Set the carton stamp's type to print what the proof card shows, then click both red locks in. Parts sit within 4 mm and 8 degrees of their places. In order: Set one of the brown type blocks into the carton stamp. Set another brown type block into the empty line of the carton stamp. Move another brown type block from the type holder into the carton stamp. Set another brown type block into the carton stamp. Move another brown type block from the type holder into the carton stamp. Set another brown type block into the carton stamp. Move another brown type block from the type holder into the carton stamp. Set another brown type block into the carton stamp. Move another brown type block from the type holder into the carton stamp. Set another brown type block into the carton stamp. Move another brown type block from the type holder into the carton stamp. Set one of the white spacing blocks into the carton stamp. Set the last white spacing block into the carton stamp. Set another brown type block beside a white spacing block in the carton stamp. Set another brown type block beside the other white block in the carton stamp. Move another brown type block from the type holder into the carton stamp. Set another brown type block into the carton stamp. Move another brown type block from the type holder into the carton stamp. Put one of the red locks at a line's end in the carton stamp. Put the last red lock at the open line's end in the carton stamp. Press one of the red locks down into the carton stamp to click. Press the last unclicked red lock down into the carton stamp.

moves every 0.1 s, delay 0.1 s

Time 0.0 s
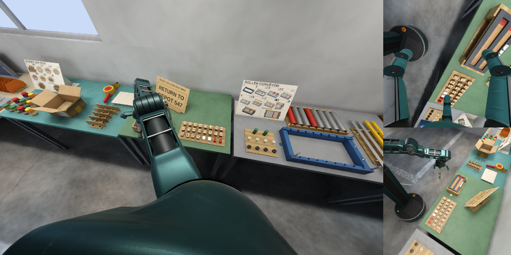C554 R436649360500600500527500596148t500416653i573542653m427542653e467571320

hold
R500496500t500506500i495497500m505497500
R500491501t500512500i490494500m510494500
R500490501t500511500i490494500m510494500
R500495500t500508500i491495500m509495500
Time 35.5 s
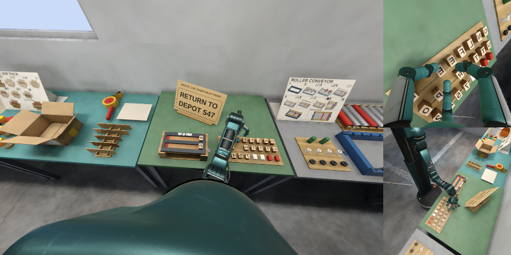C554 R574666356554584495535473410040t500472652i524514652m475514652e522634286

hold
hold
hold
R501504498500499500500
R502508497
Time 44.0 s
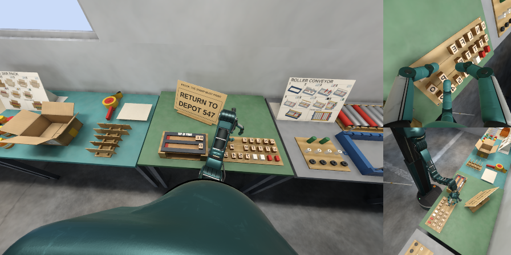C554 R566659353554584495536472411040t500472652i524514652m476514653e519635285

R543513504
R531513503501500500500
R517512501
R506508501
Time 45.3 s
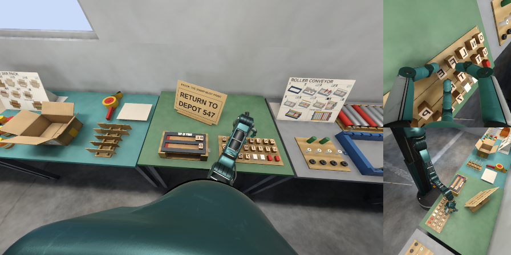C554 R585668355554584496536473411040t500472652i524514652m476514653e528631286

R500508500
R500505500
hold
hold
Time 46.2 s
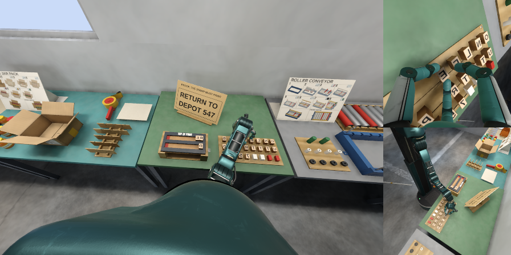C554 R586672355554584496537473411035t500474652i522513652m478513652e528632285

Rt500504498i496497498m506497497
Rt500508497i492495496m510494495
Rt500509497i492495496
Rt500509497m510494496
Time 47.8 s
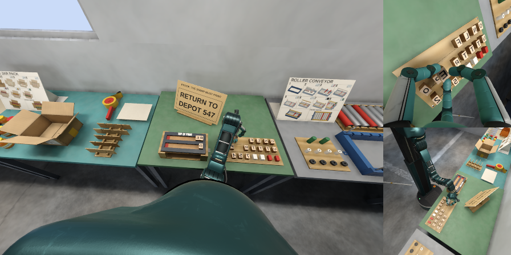C554 R564657349554584497537473411024t500476652i511506648m480512652e518637282

R451486488
R451486487
R451487487
R450490487
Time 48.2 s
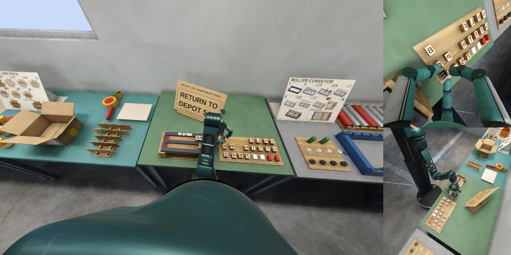C554 R543651344554584497537473411024t500476652i511506648m480512652e509639280

R450493487
R449496487
R451498488
R453500488500501500500
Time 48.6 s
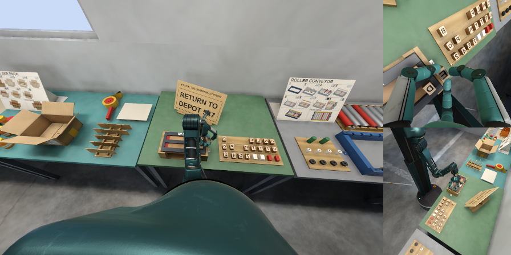C554 R522647338554584497536473411024t500476652i511506648m480512652e500640277

R464505491
R481512495
R495513499
R500508500
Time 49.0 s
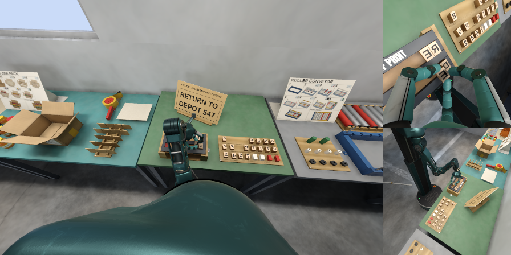C554 R507650335555584496536473411024t500476652i511506648m480512652e495641274

hold
hold
hold
R500500500
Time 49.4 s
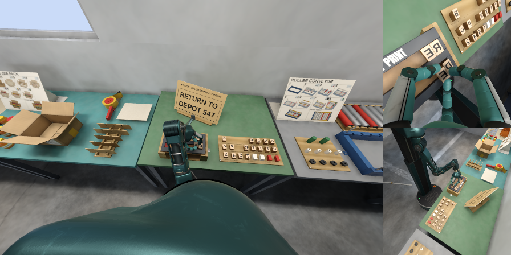C554 R507652335554584496536473411024t500476652i511506648m480512652e495642273

R501502500500500501500
R501504500
R501505499
R501505500
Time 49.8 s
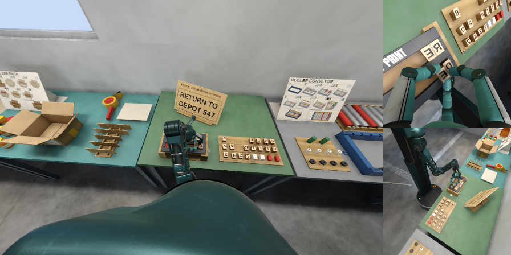C554 R507652335554584496536473411024t500476652i511506648m480512652e495642273

R501505500
R502505500
R502505499
R502503500
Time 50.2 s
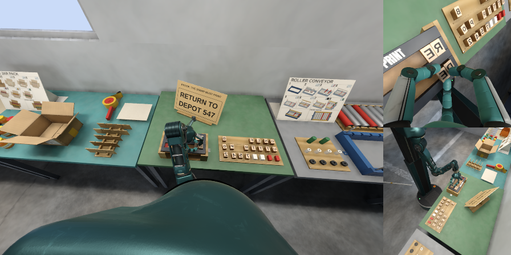C554 R508655335554584496536473411024t500476652i511506648m480512652e496643271

R502501500
hold
hold
hold
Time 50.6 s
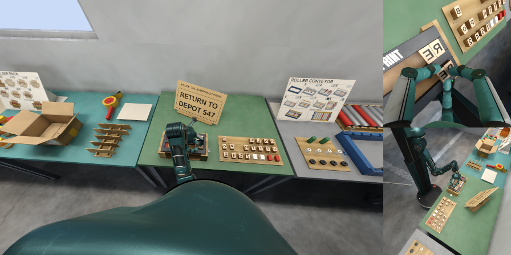C554 R508655335554584496536473411024t500476652i511506648m480512652e496643270

Rt500504498m505497498
Rt500499500m501500500
R500500499i501501500m499500500
Rt500499500i502501500m499501500
Rt500498500i503502501m498501500
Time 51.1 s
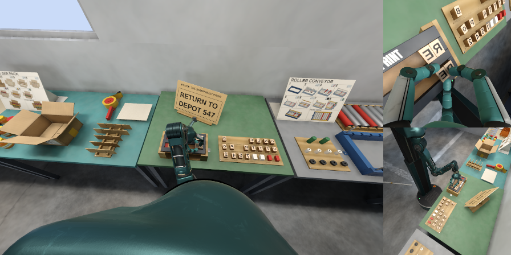C554 R508655334554584496536473411026t500474652i511507648m478513652e496643270

hold
Ri502501500
Ri502501500
hold
R500499500
R501494500
R501485500
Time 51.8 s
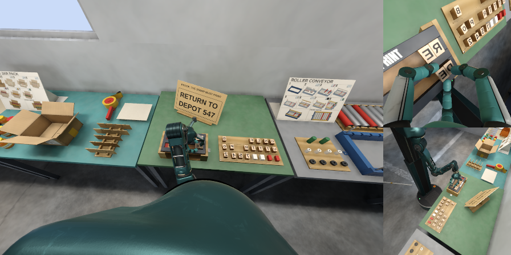C554 R508655334554584496536473411032t500472652i515509648m477513652e496643270

R512482501i503502501m499500500
R531486501i506503503
R547493502i507504503m499501500
R555499502i506503502
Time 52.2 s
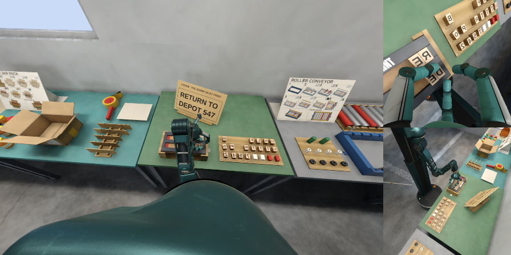C554 R517649335554584496536473411035t500472652i519511650m476514652e498642274

R557503503i504502501
R557506503
R556507502i502501501
R555509502
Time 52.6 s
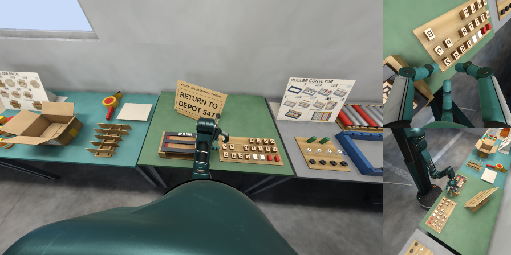C554 R541651336553584496536473411039t500472652i524514652m476514652e507642274

R555510503
R556510503
R556510503
R556510502
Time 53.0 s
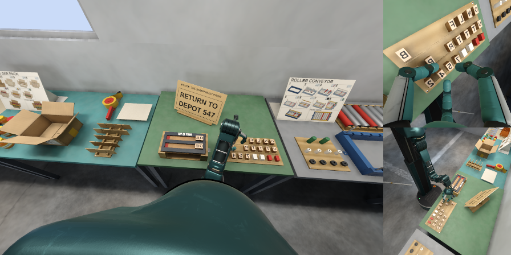C554 R564655337553584496536473411040t500472652i524514652m476514652e516640275

R556509502
R555509502
R556510503500499499500
R555510503
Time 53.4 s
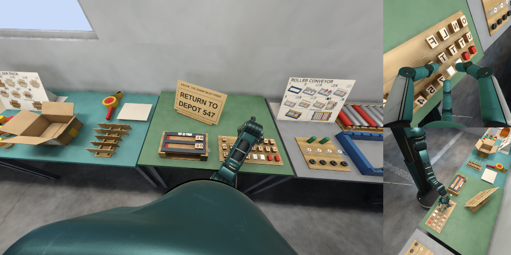C554 R588659338553584496536473411040t500472652i524514652m476514652e527637277

R554509503
R553509503
R543510502
R527511502
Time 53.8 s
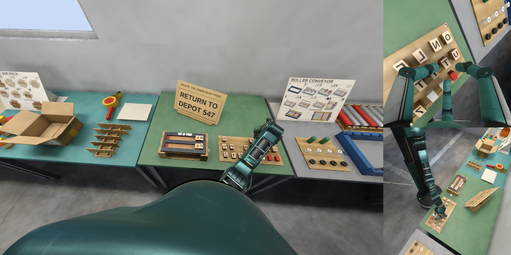C554 R611663339554584495536472411040t500472652i525514652m476514652e540629281

R513509501
R504504501
hold
hold
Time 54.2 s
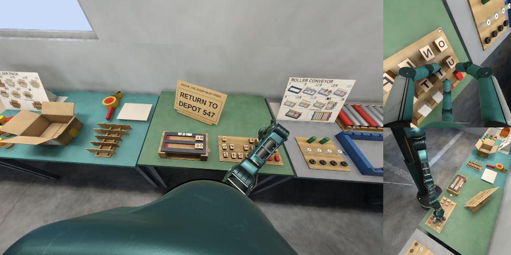C554 R617666339554584496536472411040t500472652i525514652m476514652e544626282

hold
R501504499
R502508498
R502511498
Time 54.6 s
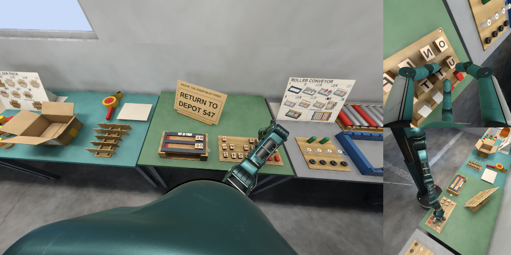C554 R617667339554584496536472411040t500472652i525514652m475514652e544626282

R501511499
R501509499
R500506500
R500502500
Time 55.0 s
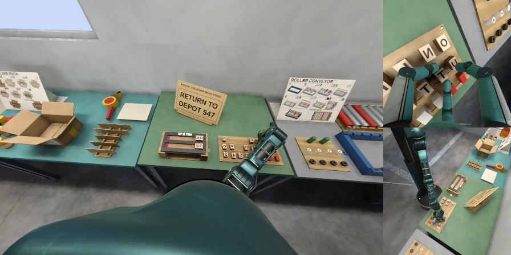C554 R617671339554584496536472411040t500472652i525514652m475514652e544627281

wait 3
Rt500502500i498499500m502499500
Rt500504500i496498500m504498500
Rt500504500m504498500
Rt500504500i496498500m504498500
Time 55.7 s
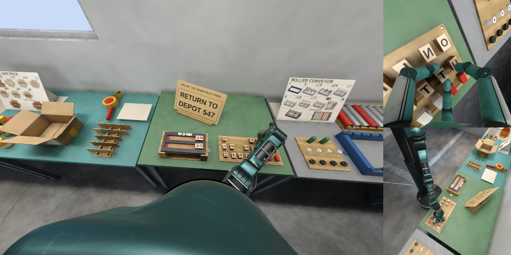C554 R617672339554584496536472411035t500474652i522513652m477513653e544627281

Rt500502499i497498499m504498498
Rt500505498i494496497m508495496
Rt500508496i492495495m511494494
Rm510494496
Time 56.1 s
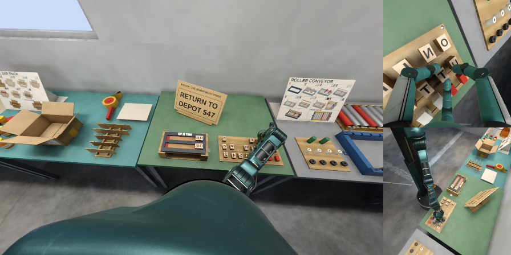C554 R617672339554584496536472411029t500475652i517510650m479512652e544627281

Rt500509497i495497498m510494496
hold
R500498500
R500490500
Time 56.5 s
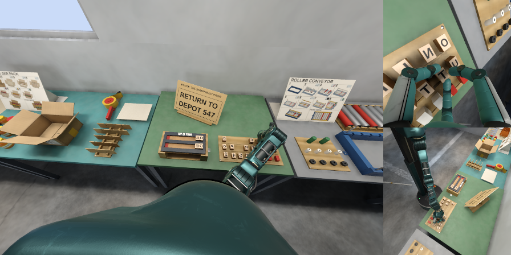C554 R617672339554584496536472411024t500476652i511506648m479512652e544627281

R498482500
R484477501
R468477503
R455482504
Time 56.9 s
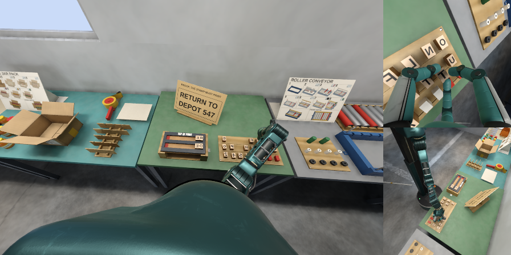C554 R613664339554584496536473411023t500476652i510506647m479512652e543627281

R448487504
R444490504
R444490505
R444490505
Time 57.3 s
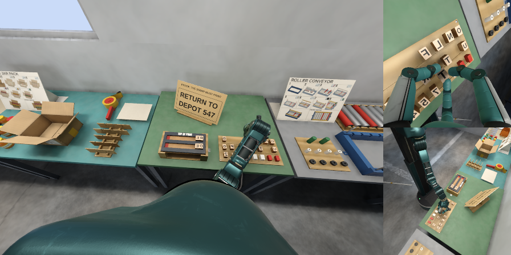C554 R591658341554584497536473411023t500476652i510506647m479512652e532634280

R444490505
R444491504
R444491504
R444490505
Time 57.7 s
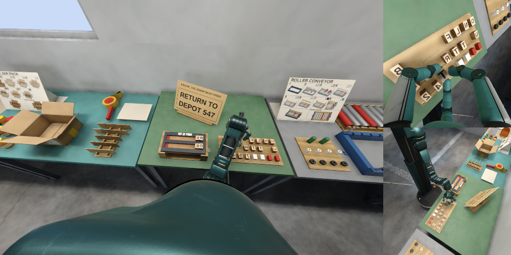C554 R568654343554584496536473411023t500476652i510506647m479512652e521637279

R445490505
R445490505500501500500
R445490505
R444491505
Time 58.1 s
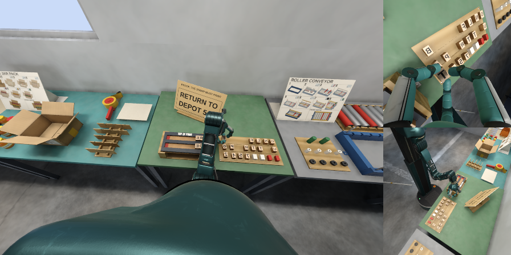C554 R544650345555584496536473411023t500476652i510506647m479512652e511639280

R444494504
R444497504
R444499505
R446499505
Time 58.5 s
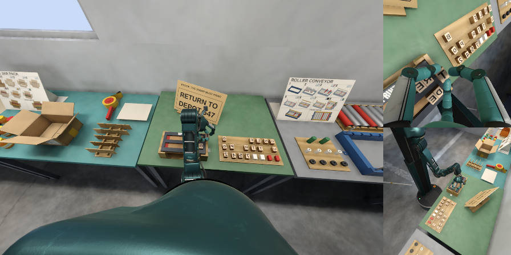C554 R520647346555584496535473411023t500476652i510506647m479512652e501638283

R450501504
R467508503
R485514502
R497511500
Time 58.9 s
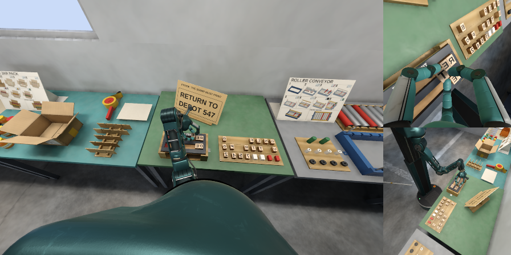C554 R503649348555584496535472411023t500476652i510506647m479512652e492636284

hold
hold
hold
hold
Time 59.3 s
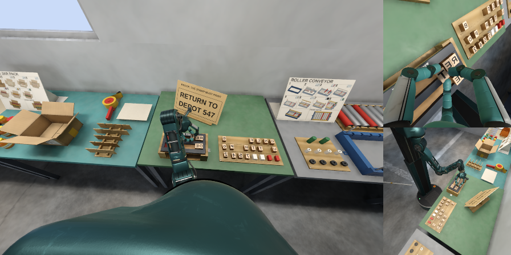C554 R502651348554584496535473411023t500476652i510506647m479512652e492637283

R501502500
R502503500500500501500
R502504500
R502505500
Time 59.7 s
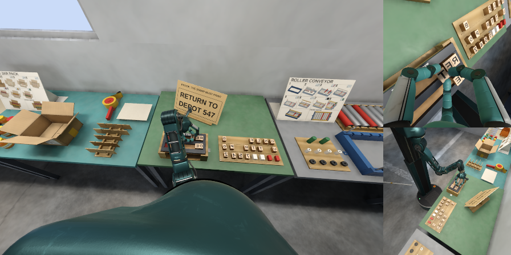C554 R503652348554584496536473411023t500476652i510506647m479512652e492637283

R502505500
R502505500
R501505500
R502505500
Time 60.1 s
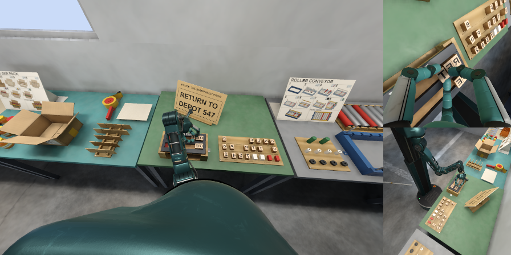C554 R504654348554584496536473411023t500476652i510506647m479512652e493638282

hold
R502501499
Rt500509496m509493496
hold
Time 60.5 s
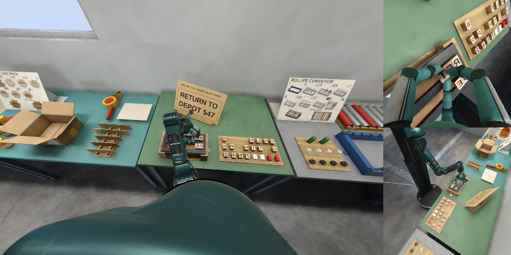C554 R504655348554584496536473411023t500476652i510506647m479512652e493638281

hold
Rt500504498m505496498
Rt500499500m501500500
Rt500499500i501501500m499500500
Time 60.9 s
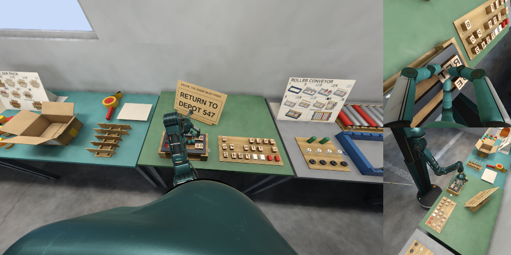C554 R504655348554584496536473411024t500476652i510506647m479512652e493638281

Rt500499500i502501500m499501500
Rt500498500i503502500m498501499
Rt500498500
Rt500498500m498501500
Rt500499500i505503502
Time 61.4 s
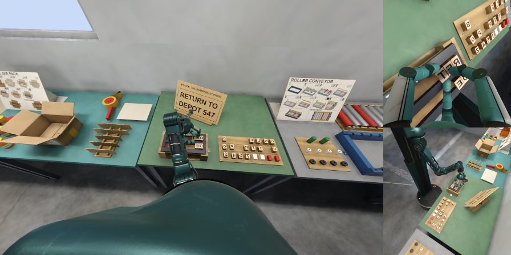C554 R504655348554584496536473411030t500472652i513508647m477514652e493638281

R500499500i508505503
Ri509505504
R501494500i507504503
R502485500
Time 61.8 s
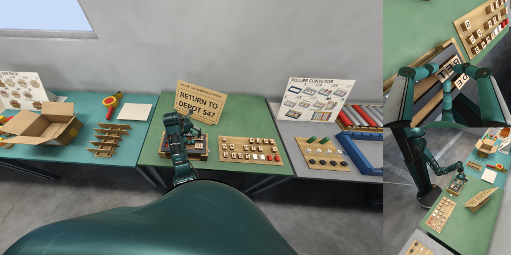C554 R504655348554584496536473411037t500472652i521512651m476514652e493638281

R513482499
R531487498
R547494496i501501500
R556498495
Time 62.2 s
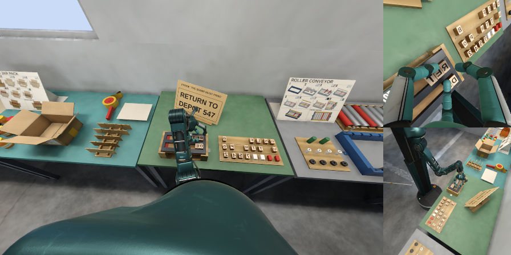C554 R513649347554584496536473411039t500472652i524514652m476514652e496637283

R558503495
R556510495
R554517495500500499500
R552522496
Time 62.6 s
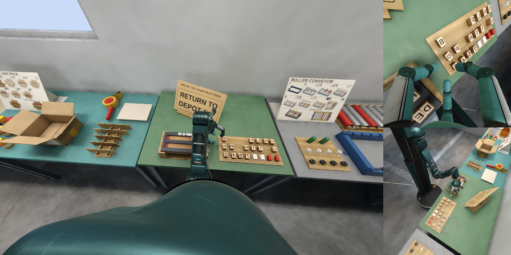C554 R537652345553584496536473411040t500472652i525514652m476514652e506639281

R550524496
R548524496
R540522496
R526519497
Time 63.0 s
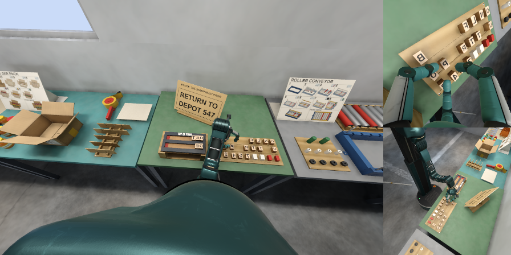C554 R558662343554584496535473411040t500472652i525514652m476514652e513640276

R512513499
R504506500
hold
hold
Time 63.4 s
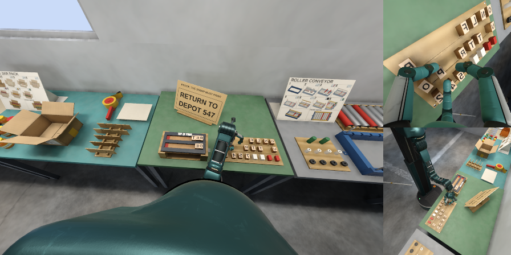C554 R563666343554584496535473411040t500472652i525514652m476514652e516641274

R501504499
R503508497500499500500
R503511497
R501511499
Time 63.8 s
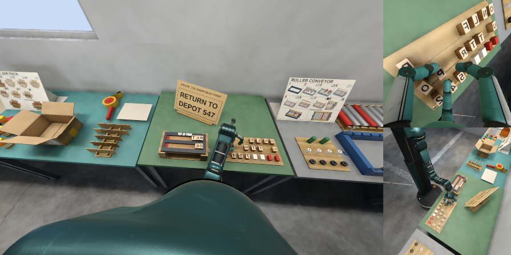C554 R563668342554584496536473411040t500472652i525514652m476514652e515641273

R500509500
R500505500
R500502500
hold
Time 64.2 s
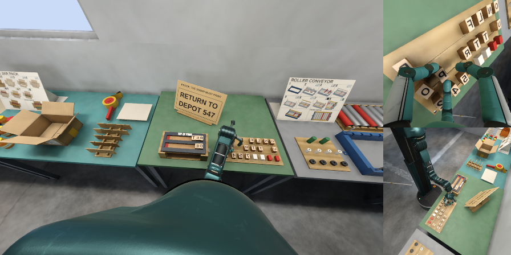C554 R564672342554584496536473411040t500472652i525514652m476514652e515642272

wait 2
Rt500504500i497498500m504498500
hold
Rt500504500i497498500
Rt500499500i497498500m499500500
